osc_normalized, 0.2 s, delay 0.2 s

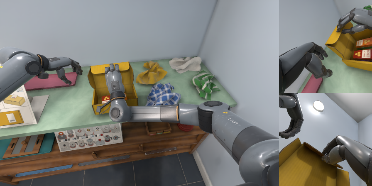R 658 28 1002, 98 3 -20, 20 0 98, 0, tips 16 40 124, 24 55 124, 6 56 126, -13 55 121. L 658 201 991, 16 -14 -98, -74 63 -21, 48, tips 16 -15 124, 26 -78 125, 6 -79 125, -15 -79 121. Base. Camera 126 -15 1395, 67 -13 -73, -19 -98 0

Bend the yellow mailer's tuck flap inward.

[-0.060, 0.001, 0.068, -0.002, 0.159, 0.001, 0.95, 0.000, -0.008, 0.002, 0.000, 0.021, 0.002, 0.000, 0.019, 0.001, 0.000, 0.021, 0.002, 0.000, 0.000, 0.000, 0.000, 0.000, 0.000, 0.00, 0.000, 0.000, 0.000, 0.000, 0.000, 0.000, 0.000, 0.000, 0.000, 0.000, 0.000, 0.000, 0.000, 0.000, 0.000]
